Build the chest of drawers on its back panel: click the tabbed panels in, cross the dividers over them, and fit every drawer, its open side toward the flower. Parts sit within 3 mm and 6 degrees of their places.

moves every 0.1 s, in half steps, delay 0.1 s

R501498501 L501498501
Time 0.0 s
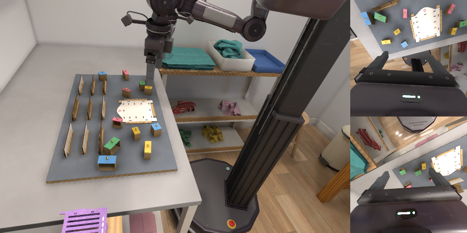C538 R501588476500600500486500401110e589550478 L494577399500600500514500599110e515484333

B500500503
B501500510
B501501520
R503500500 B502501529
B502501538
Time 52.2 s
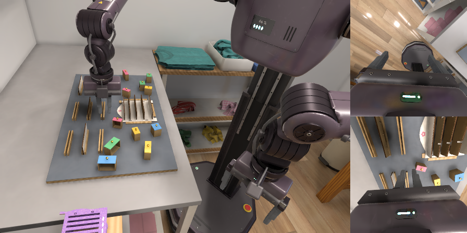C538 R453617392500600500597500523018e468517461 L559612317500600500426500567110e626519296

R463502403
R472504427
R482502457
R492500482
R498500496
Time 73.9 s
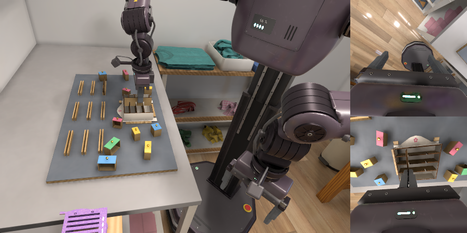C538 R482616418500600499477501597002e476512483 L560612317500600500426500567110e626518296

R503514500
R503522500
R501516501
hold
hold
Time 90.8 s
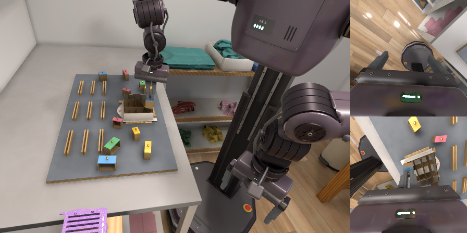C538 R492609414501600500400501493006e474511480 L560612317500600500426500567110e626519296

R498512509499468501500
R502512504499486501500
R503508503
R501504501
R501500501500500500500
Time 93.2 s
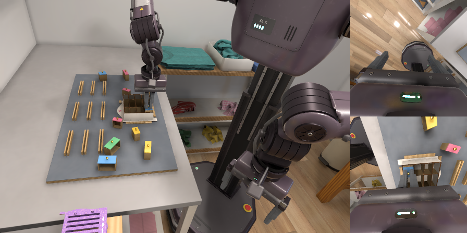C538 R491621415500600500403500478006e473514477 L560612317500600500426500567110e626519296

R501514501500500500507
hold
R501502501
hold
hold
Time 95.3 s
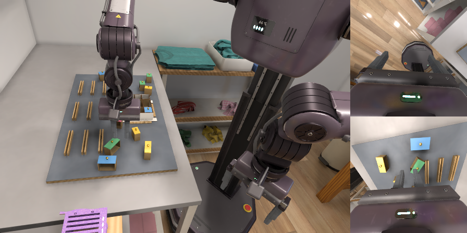C538 R473617364500600500401500485024e468513433 L560612317500600500426500567110e626519296

R474504426
R485502457499502501500
R493500483
hold
hold
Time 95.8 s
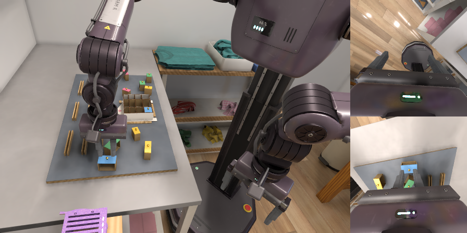C538 R468618349500600501401500487024e473515416 L560612317500600500426500567110e626519296

R500500503
hold
hold
hold
hold
R499510504500502500500
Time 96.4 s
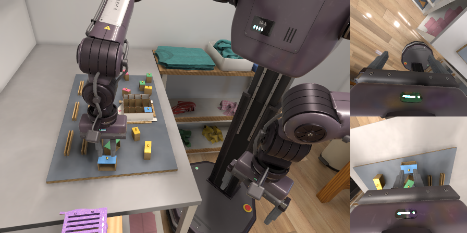C538 R468618349500600500401500487024e473515416 L560612317500600500426500567110e626519296

R499520504
R500524503
R501522501499500501476
R501514501
R500504503
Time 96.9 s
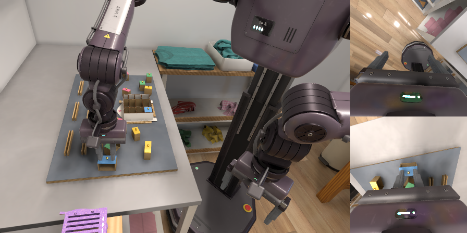C538 R468624350500600500401500488024e474518415 L560612317500600500426500567110e626519296

hold
hold
hold
hold
hold
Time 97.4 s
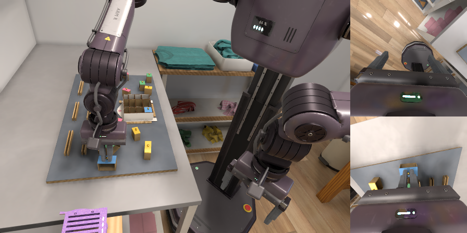C538 R467624350500600500401500488006e474518415 L560612317500600500426500567110e626519296

hold
R501474501
R501448501
R503430503
R503426505501502499500
R504448517501508499500
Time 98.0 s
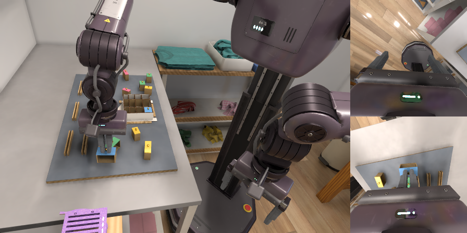C538 R468612350499600500401499489006e473513417 L560612317500600500426500567110e626519296

R509480535500516500500
R517496563500532500500
R524498591500548500500
R530500614500560500500e481502600
R535500627499568499500
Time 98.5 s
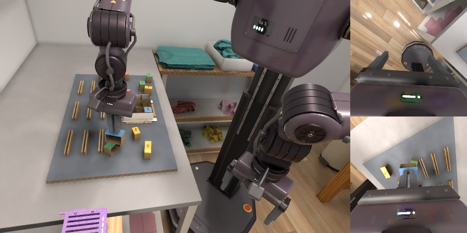C538 R473608369499600500403499525006e467511438 L560612317500600500426500567110e626519296

R536500631500570500500
R536500631501570499500
R536498628501570499500
R536500628501570499500
R536502623500568500500
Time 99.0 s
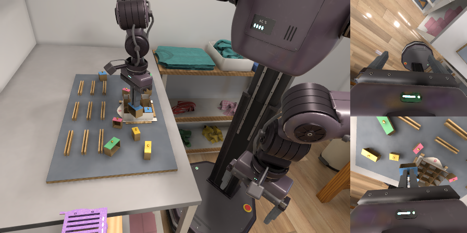C538 R481608402500600500436500576006e469513467 L560612317500600500426500567110e626519296

R532502611500562500500
R525508586501546499500
R518514558501532499500
R510514531501516501500
R502512510501506501500
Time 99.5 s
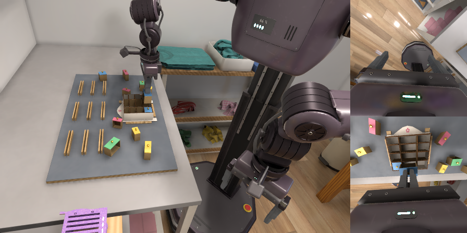C538 R488610426500600500476500597006e483512494 L560612317500600500426500567110e626519296

R501506501
hold
hold
hold
hold
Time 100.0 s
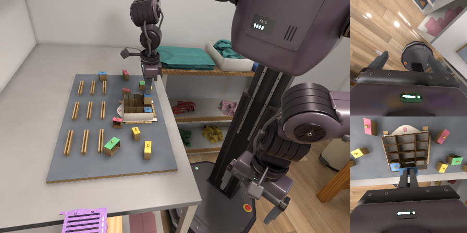C538 R488611427500600500477500597006e483512494 L560612317500600500426500567110e626519296

hold
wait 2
R500502500
R501504499500498500500
R503504500
R503506500
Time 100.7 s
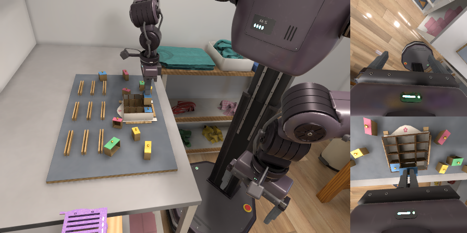C538 R488612426500600500476500597006e483512493 L560612317500600500426500567110e626519296

R501518501
R503526503
R501518501
hold
hold
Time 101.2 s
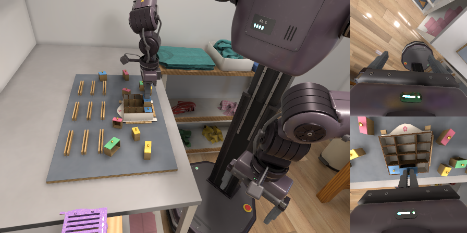C538 R488617426500600500476500597006e482513492 L560612317500600500426500567110e626519296

hold
hold
hold
R503498500
R504498498
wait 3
R501514501
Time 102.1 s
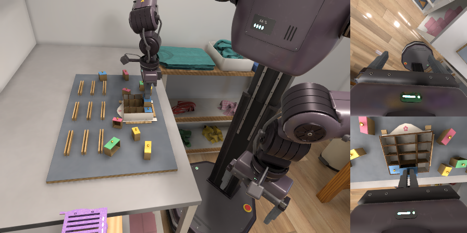C538 R488617426500600500476500597006e482513491 L560612317500600500426500567110e626519296

R501530501
R501534501
R501528501500500500510
R501512501499500501507
hold
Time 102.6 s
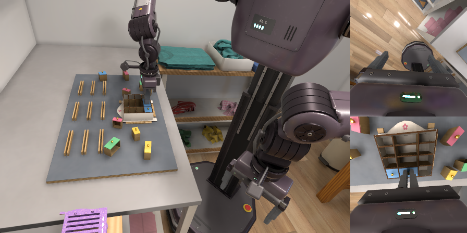C538 R488623426500600501476500597006e480515489 L560612317500600500426500567110e626519296

R503502500500500500500
hold
hold
hold
hold
R501486501
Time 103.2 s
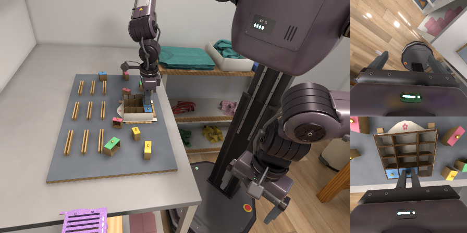C538 R488623426500600500476500597013e480515489 L560612317500600500426500567110e626519296

R500472503500502500500
R492466509500508500500
R479468521500516500511
R454480542500528500500
R434492562500542500500e544492547
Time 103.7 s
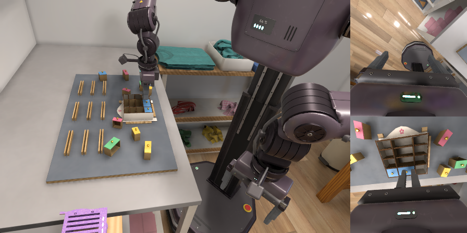C538 R484617429500600500485500599013e485512496 L560612317500600500426500567110e626519296

R417498576500554500500e545496545
R404500584500562500500e539500537
R400500588500564500500
R402498589501562501500
R402498587501562501500
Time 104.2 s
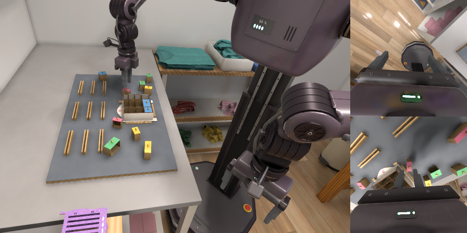C538 R461616450501600500534500594024e495511505 L560612317500600500426500567110e626519296

R403500585500562500500
R409502582500560503500
R418504574500554503500
R440504556501540501500
R460502536501526501500
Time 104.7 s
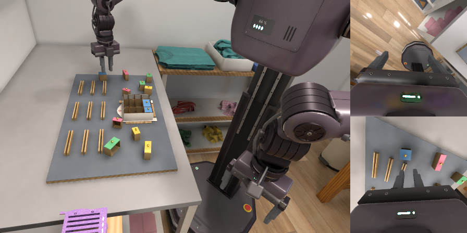C538 R435617473500600499580500560024e492511503 L559612317500600500426500567110e626519296

R481500518501514501500
hold
hold
hold
R501498501
